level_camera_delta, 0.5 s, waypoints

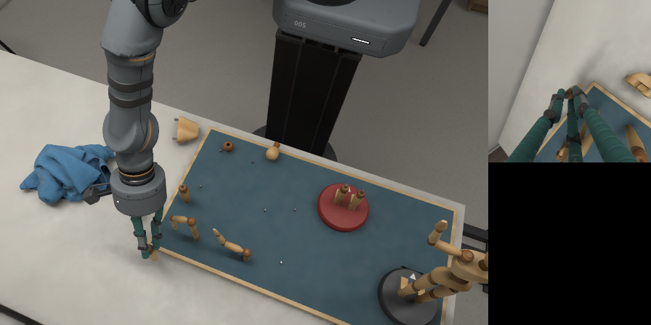R -200 789 232, -5 91 -41, -81 20 55, 20. Base. Camera 891, 1 87 49, 100 -1 0

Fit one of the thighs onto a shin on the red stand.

R628412483496468501480
